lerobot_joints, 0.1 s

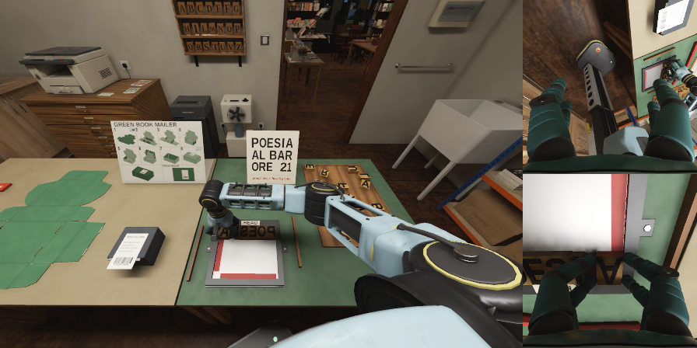R joints 56 17 -76 78 58 -86 -6, 477 -42 34, 0 0 -100, 42 91 0, 35, tips 19 -26 130, 19 25 131, -19 25 131, -19 -26 131. L joints 95 119 -71 117 -57 110 -36, 245 434 349, 0 -39 -92, 72 -64 27, 112, tips 19 66 131, 19 -66 131, -19 -66 131, -19 66 131. Torso joints 800. Base. Camera 127 -32 654, 65 -30 -70, -42 -91 0
{"right_j1.pos": 56.0, "right_j2.pos": 16.7, "right_j3.pos": -76.5, "right_j4.pos": 78.1, "right_j5.pos": 57.8, "right_j6.pos": -85.7, "right_j7.pos": -6.3, "right_grip.pos": 31, "right_thumb_x.pos": 18.6, "right_thumb_y.pos": -25.7, "right_thumb_z.pos": 130.5, "right_index_x.pos": 18.6, "right_index_y.pos": 25.3, "right_index_z.pos": 130.9, "right_middle_x.pos": -18.6, "right_middle_y.pos": 24.7, "right_middle_z.pos": 130.9, "right_ring_x.pos": -18.6, "right_ring_y.pos": -26.2, "right_ring_z.pos": 130.6, "left_j1.pos": 94.6, "left_j2.pos": 118.7, "left_j3.pos": -71.1, "left_j4.pos": 117.3, "left_j5.pos": -56.6, "left_j6.pos": 109.6, "left_j7.pos": -35.5, "left_grip.pos": 100, "left_thumb_x.pos": 18.6, "left_thumb_y.pos": 66.1, "left_thumb_z.pos": 131.0, "left_index_x.pos": 18.6, "left_index_y.pos": -66.1, "left_index_z.pos": 131.0, "left_middle_x.pos": -18.6, "left_middle_y.pos": -66.1, "left_middle_z.pos": 131.0, "left_ring_x.pos": -18.6, "left_ring_y.pos": 66.1, "left_ring_z.pos": 131.0, "t1.pos": 799.8, "forward.pos": 0.0, "left.pos": 0.0, "turn_left.pos": 0.0}

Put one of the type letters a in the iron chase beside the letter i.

{"right_j1.pos": 56.3, "right_j2.pos": 16.2, "right_j3.pos": -76.6, "right_j4.pos": 77.4, "right_j5.pos": 57.9, "right_j6.pos": -86.2, "right_j7.pos": -6.4, "right_grip.pos": 33, "right_thumb_x.pos": 18.6, "right_thumb_y.pos": -27.0, "right_thumb_z.pos": 130.5, "right_index_x.pos": 18.6, "right_index_y.pos": 26.7, "right_index_z.pos": 130.9, "right_middle_x.pos": -18.6, "right_middle_y.pos": 26.1, "right_middle_z.pos": 130.9, "right_ring_x.pos": -18.6, "right_ring_y.pos": -27.6, "right_ring_z.pos": 130.6, "left_j1.pos": 94.6, "left_j2.pos": 118.7, "left_j3.pos": -71.1, "left_j4.pos": 117.3, "left_j5.pos": -56.7, "left_j6.pos": 109.6, "left_j7.pos": -35.6, "left_grip.pos": 100, "left_thumb_x.pos": 18.6, "left_thumb_y.pos": 66.1, "left_thumb_z.pos": 131.0, "left_index_x.pos": 18.6, "left_index_y.pos": -66.1, "left_index_z.pos": 131.0, "left_middle_x.pos": -18.6, "left_middle_y.pos": -66.1, "left_middle_z.pos": 131.0, "left_ring_x.pos": -18.6, "left_ring_y.pos": 66.1, "left_ring_z.pos": 131.0, "t1.pos": 799.8, "forward.pos": 0.0, "left.pos": -0.1, "turn_left.pos": 0.0}
